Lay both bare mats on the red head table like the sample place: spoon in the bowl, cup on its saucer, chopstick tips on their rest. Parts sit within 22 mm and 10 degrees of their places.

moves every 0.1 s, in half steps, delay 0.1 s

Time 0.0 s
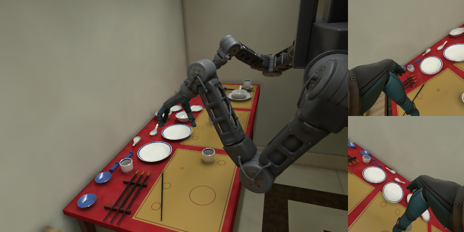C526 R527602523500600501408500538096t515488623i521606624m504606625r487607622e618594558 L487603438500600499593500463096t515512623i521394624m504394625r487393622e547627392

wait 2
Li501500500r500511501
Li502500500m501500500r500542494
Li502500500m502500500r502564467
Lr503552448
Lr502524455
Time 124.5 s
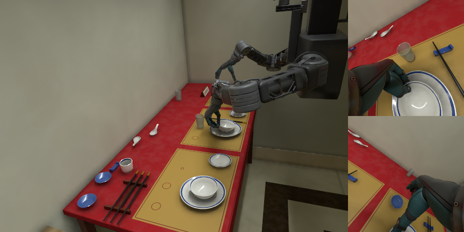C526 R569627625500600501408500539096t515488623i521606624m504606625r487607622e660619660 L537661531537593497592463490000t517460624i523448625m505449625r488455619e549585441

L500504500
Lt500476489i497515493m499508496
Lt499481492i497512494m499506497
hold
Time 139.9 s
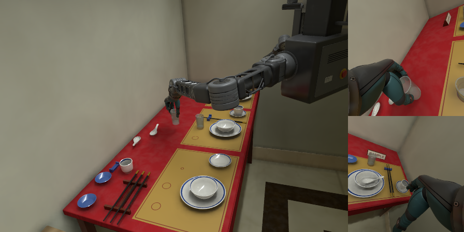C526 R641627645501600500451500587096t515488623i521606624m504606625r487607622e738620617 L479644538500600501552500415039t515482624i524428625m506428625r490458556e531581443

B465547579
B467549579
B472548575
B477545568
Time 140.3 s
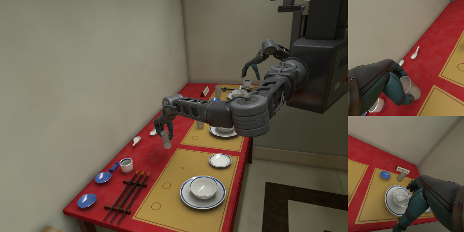C526 R604627618500600500433500574096t515488623i521606624m504606625r487607622e706620612 L469643479500600501570500428039t515482624i524428625m506428625r490458556e541581398

B483539559
B488531547
B493521532
B496510515
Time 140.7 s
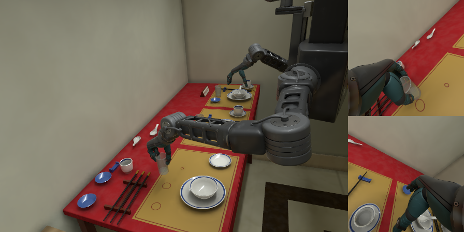C526 R579627596500600500422500563096t515488623i521606624m504606625r487607622e679620604 L467643437500600501580500440039t515482624i524428625m506428625r490458556e552581366

hold
hold
hold
hold
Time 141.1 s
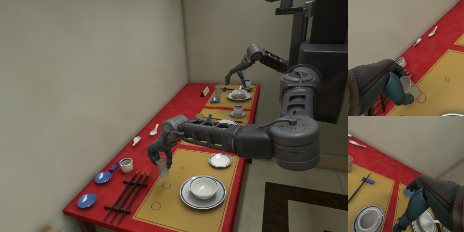C526 R578627595500600501422500562096t515488623i521606624m504606625r487607622e675620603 L468644434500600501581500441039t515482624i524428625m506428625r490458556e554581361

hold
hold
hold
hold
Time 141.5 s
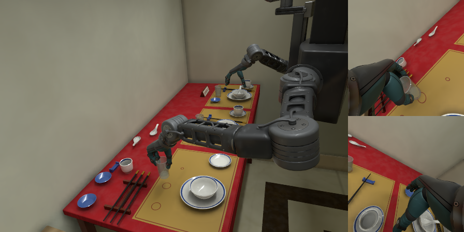C526 R577627594500600501422500562096t515488623i521606624m504606625r487607622e675620603 L468644434500600501581500441039t515482624i524428625m506428625r490458556e554581361

hold
hold
L502516501
L505534503
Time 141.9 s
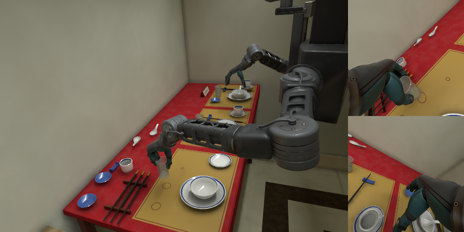C526 R577627594500600501422500562096t515488623i521606624m504606625r487607622e675620603 L468644434500600501581500441039t515482624i524428625m506428625r490458556e554581361

L507554502
L506558500
L502546499
L500526500
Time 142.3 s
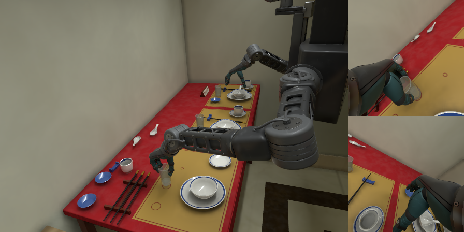C526 R577627594500600501422500562096t515488623i521606624m504606625r487607622e675620603 L469654434500600501581500441039t515482624i524428625m506428625r490458556e553581362

hold
L500502500
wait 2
L500500500498500501500t501494499i500504499m500503499
L500500500496500501500t499500500i500501500m500501500
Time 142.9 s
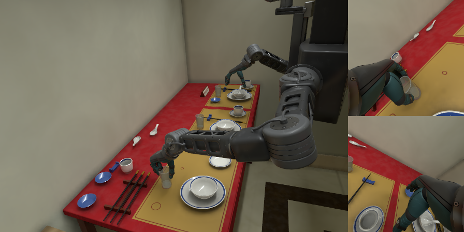C526 R577627594500600501422500562096t515488623i521606624m504606625r487607622e675620603 L469656434500600501581500441039t515482624i524428625m506428625r490458556e552581362

L501498502498500501500t500502500i500498500m500498500
L500494500502500499500t500504500i500495500m500495500
L499482498t500509500i500487500m500488500r500501502
L499468498t500514500i500484500m500484500r500501505
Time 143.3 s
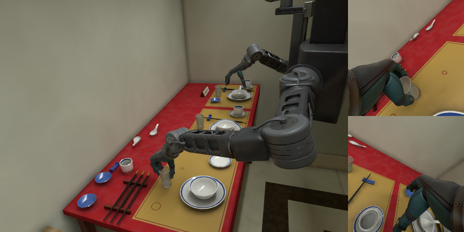C526 R577627594500600501422500562096t515488623i521606624m504606625r487607622e675620603 L469656434500600500581500441044t515484624i524426625m506426625r490458556e552581362

L500454500t500510500m500488500r500502507
L497446503t500505500
L479454514500504500500i500499500r500500505
L458466527500508500500r500500503
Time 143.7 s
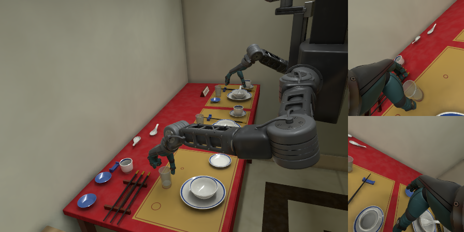C526 R577627594500600501422500562096t515488623i521606624m504606625r487607622e675620603 L469648434500600500581500441071t515496624i524410626m506411625r490460562e554580361

L431482543499512498500
L413490552500514500500r500500501
L404498559500516500500
L402502559500518500500
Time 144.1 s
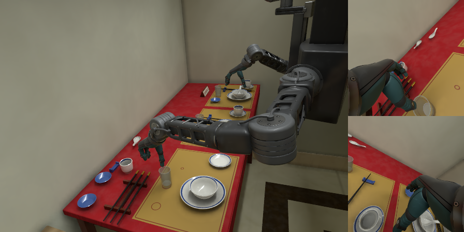C526 R577627594500600501422500562096t515488623i521606624m504606625r487607622e675620603 L457643442501600500576500435072t515497624i524410626m506410625r490460565e542581368

L403510561500518500500
L404514559501516502500e420504590
L415520551501514502500e435504585
L429522541501512502500e448506579
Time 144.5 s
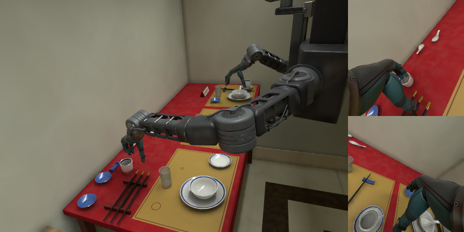C526 R577627594500600501422500562096t515488623i521606624m504606625r487607622e675619603 L438645453501600500568499426072t515497624i524410626m506410625r490460566e525582385

L450520529
L470512517499504502500
L486506508
hold
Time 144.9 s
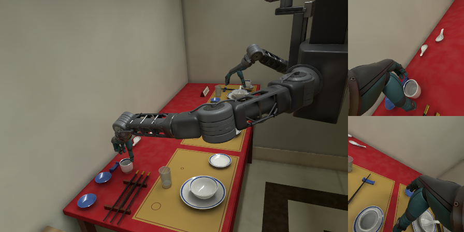C526 R577627594500600501422500562096t515488623i521606624m504606625r487607622e675620603 L426648460501600500563500423072t515497624i524410626m506410625r490460566e516583398

L500500500500500500500
hold
hold
L492514502
L485530506
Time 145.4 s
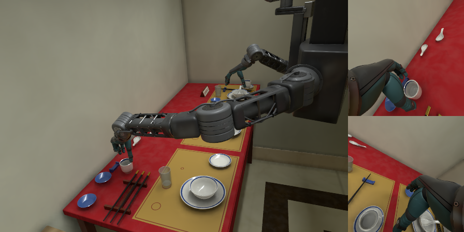C526 R577627594500600501422500562096t515488623i521606624m504606625r487607622e675620603 L426649460500600500563500422072t515497624i524410626m506410625r490460566e516584399

L484550511
L488560510
L493554504
L496536501
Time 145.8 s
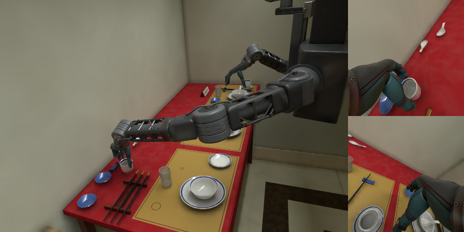C526 R577627594500600501422500562096t515488623i521606624m504606625r487607622e675620603 L423657462501600500563499422072t515497624i524410626m506410625r490460566e514587404

L500518500
L500506500
hold
hold
hold
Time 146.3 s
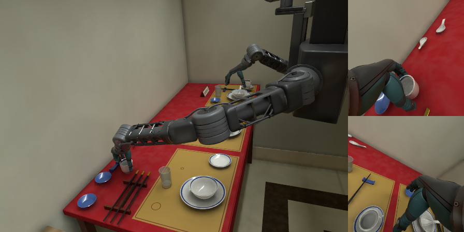C526 R577627594500600501422500562096t515488623i521606624m504606625r487607622e675620603 L423662462500600500563500422072t515497624i524410626m506410625r490460566e514589406

L500502500t500495500i500504500m500505500
hold
Li500504500m500505500
Lt500496500i500504500m500505500
Lt500496500i500504500m500505500
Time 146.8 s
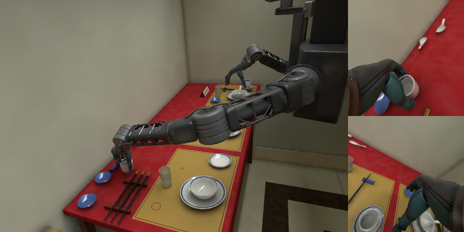C526 R577627594500600501422500562096t515488623i521606624m504606625r487607622e675620603 L423662462500600500563500422062t515492624i524415626m506415625r490460566e514589406

Lt500496500i500505500m500505500
Lt500496500i500505500m500505500
Lt500496500i500505500m500505500
Lt500496500i500505500m500505500
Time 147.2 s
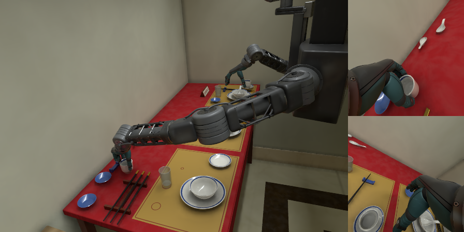C526 R577627594500600501422500562096t515488623i521606624m504606625r487607622e675620603 L423662462500600500563500422052t515488624i524420626m506422625r490460566e514589406

L500498500t500501500i500505500m500499500
L500484500t500497500i500501500m500501500
L500464500t500491499i499502499m500503499r500500498
L502448499t501486498i499504499m500506498r500500497
L504444501500502500500t501488499m500505499e506474484
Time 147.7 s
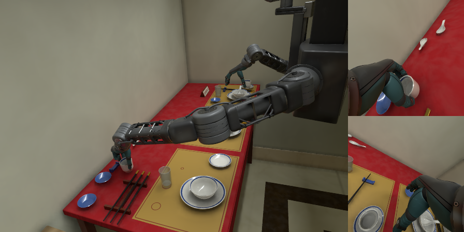C526 R577627594500600501422500562096t515488623i521606624m504606625r487607622e675620603 L423659462500600500563500422050t515487625i524422626m506423625r490460565e514588405

L513458501500506500500t501488499i500507500m500507499r500500497e504478484
L516478499500508500500i500507499r500500497
L515494500
Lr500499497
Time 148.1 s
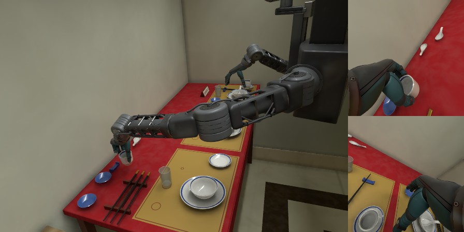C526 R577627594500600501422500562096t515488623i521606624m504606625r487607622e675620603 L425651462500600500560500420048t515486624i524423626m506424625r490460561e515584401

hold
hold
L515498500499506498500r500499498
L531496499499514498500
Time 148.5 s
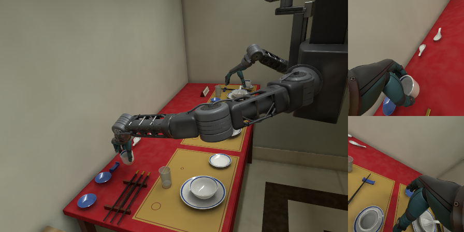C526 R577627594500600501422500562096t515488623i521606624m504606625r487607622e675620603 L426651462500600500560500420048t515486624i524423625m506424625r490459559e515584401

L556494501502524499500
L575492499502532499500r500499498
L589490499500538500500
L594490500500540500500
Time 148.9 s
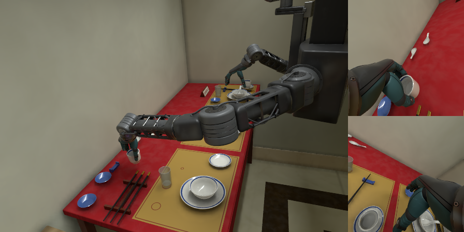C526 R577627594500600501422500562096t515488623i521606624m504606625r487607622e675620603 L435650462500600500548500412048t515486624i524423625m506424625r490458557e519584394

L596490502500542500500
L594492502499542498500
L594494502499542498500
L594496502499540498500
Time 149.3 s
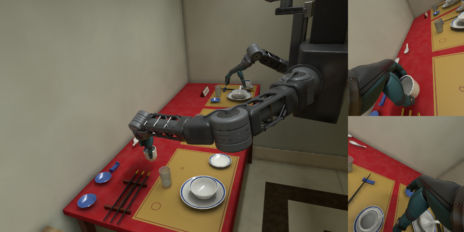C526 R577627594500600500422500562096t515488623i521606624m504606625r487607622e675620603 L454648462500600499521499402048t515486624i524423625m506424625r490457555e525583385

L596498500501540498500
L596500500501540498500
L596500500499542498500
L594498502500542500500
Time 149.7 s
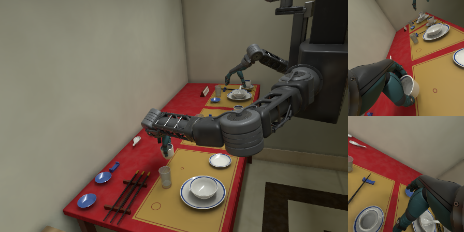C526 R577627594500600501422500562096t515488623i521606624m504606625r487607622e675620603 L473647463500600499494500400048t515486624i524423625m506424625r490457555e530582378

L594500502500540500500
L594504500499540498500
L594506500499540498500
L594508500499540498500
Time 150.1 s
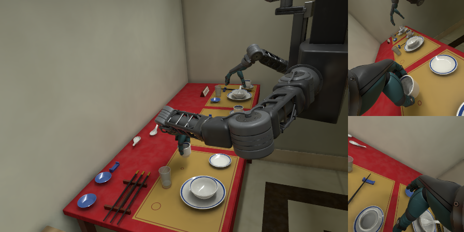C526 R577627594500600501422500562096t515488623i521606624m504606625r487607622e675620603 L492647463500600499466499406048t515486624i524423625m506424625r490457555e535581374

L594508500499540498500
L594512500499540498500
L594514500500540500500
L590514501500538500500
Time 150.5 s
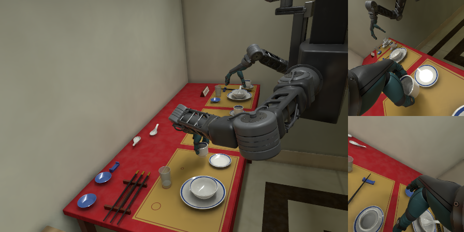C526 R577627594500600501422500562096t515488623i521606624m504606625r487607622e675620603 L511649463500600499441499419048t515486624i524423625m506424625r490457555e537581372

L577516501499534498500
L558520500499526498500
L534534501500516500500
L515546500
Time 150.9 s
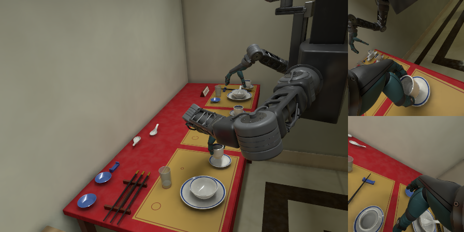C526 R577627594500600501422500562096t515488623i521606624m504606625r487607622e675620603 L527653463500600499424499435048t515486624i524423625m506424625r490457555e537581372

L504542499
L498526501
L498512501
hold
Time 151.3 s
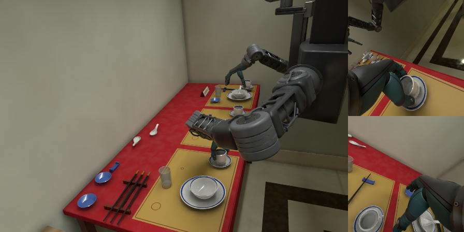C526 R577627594500600501422500562096t515488623i521606624m504606625r487607622e675620603 L529660463500600499422499437048t515486624i524423625m506424625r490457555e536582373

hold
hold
L500500500502500499500t500494500i499503500m500503500
L500500500502500501500t500499500i500500501m500501500
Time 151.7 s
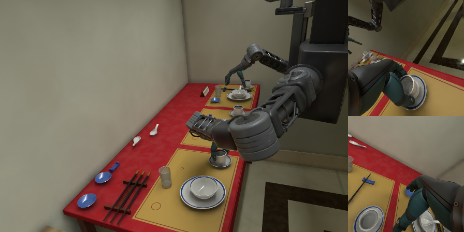C526 R577627594500600501422500562096t515488623i521606624m504606625r487607622e675620603 L529661463500600499422499437048t515486624i524423625m506424625r490457555e535582373

L500498500t500502500i500498500m500498500
L500494500498500499500t500504500i500496500m500496500
L498486501t500510500i500489500m500487500r500501503
L498476501t500508500i500490500m500489500r500502506
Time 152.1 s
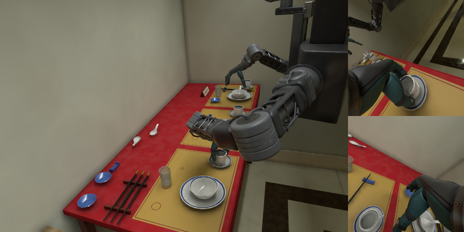C526 R577627594500600501422500562096t515488623i521606624m504606625r487607622e675620603 L529660463499600499422499437053t515489625i524421626m506422626r490457555e536582373

L500460500t500504500i500494500r500503507
L502450499r500502506
L500458500t500499500r500501505
L500472500r500500503
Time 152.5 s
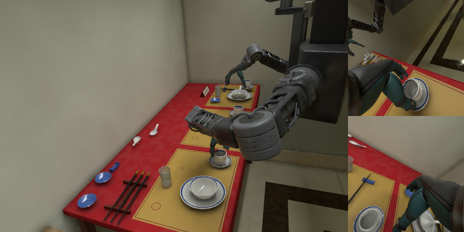C526 R577627594500600501422500562096t515488623i521606624m504606625r487607622e675620603 L529653463500600499422499437070t515496625i524412626m506411626r490460563e537581372

L500486500
hold
hold
Lr500500501
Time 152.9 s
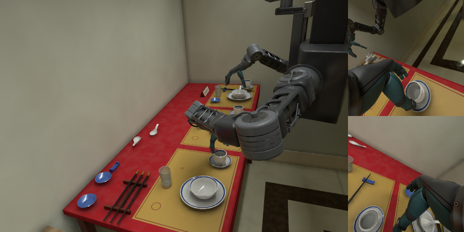C526 R577627594500600501422500562096t515488623i521606624m504606625r487607622e675620603 L529649463500600499422499437069t515495625i524412626m506411626r490460566e538580371

hold
L492500500500496500500t500489500i500511500m500512500
L477498500500488500500
L451496502502476499500t500490500i500510500m500512500
L424492505502462499500t500491500i500511500m500511500
L402490505502450499500t500491500i500506500m500506500
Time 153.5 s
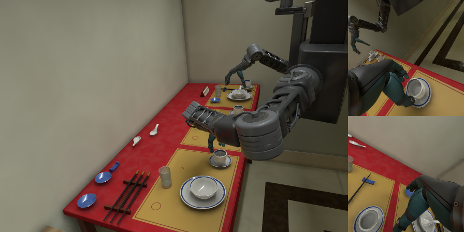C526 R577627594500600501422500562096t515488623i521606624m504606625r487607622e675620603 L526649463500600499426499433050t515486625i524421626m506422626r490460566e538580371

L389488505502444499500t500496500i500506500m500505500
L383490504504442499500t500497499i499504499m500504499r500500499
L381492505504440499500t500498500i500502500m500501500r500499500
L381494505502438499500t500495499i500503499m500502499r500500499
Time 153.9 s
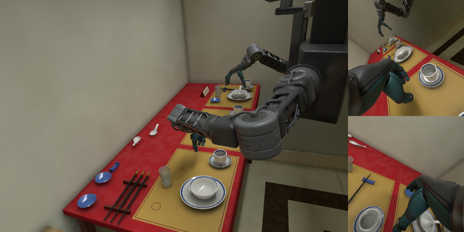C526 R577627594500600501422500562096t515488623i521606624m504606625r487607622e675620603 L503647464501600501457501410033t515478625i524430626m506430625r490460566e537580372

L381494507502438501500t500501500i500499500m500499500r500500501
L381496507502440501500t500499500
L383500504502440501500t500501500
L381500505503440503500
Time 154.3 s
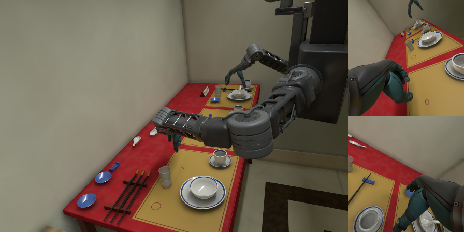C526 R577627594500600501422500562096t515488623i521606624m504606625r487607622e675620603 L482646465501600503493503400030t515476624i524432625m506431625r490460566e533581375

L381500505503438503500r500500499
L381502507503438503500
L383506506503438503500e463508540
L382512509503440503500e462506548
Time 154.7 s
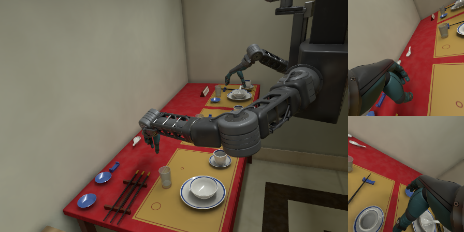C526 R577627594500600501422500562096t515488623i521606624m504606625r487607622e675620603 L455646466499600505539505408031t515476624i524430625m506431625r490460566e528584381

L381516507503440503500
L383522506501440504500
L386524508501440504500
L394524507499446504500
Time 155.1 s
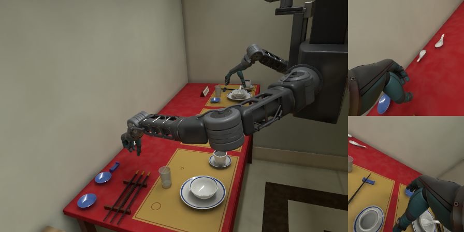C526 R577627594500600501422500562096t515488623i521606624m504606625r487607622e675620603 L432649467495600506572508432031t515476624i524430625m506431625r490460566e520586392

L408524506499452504500
L431518505499464504500
L453512503499476504500
L473506501499486502500
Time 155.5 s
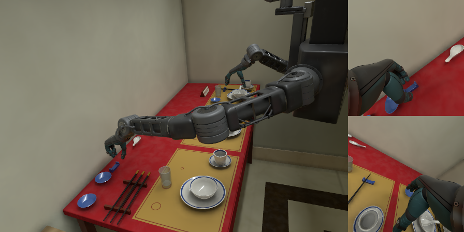C526 R577627594500600501422500562096t515488623i521606624m504606625r487607622e675620603 L414653468492600505591509459031t515476624i524430625m506431625r490460566e513589407

hold
hold
hold
L492514502
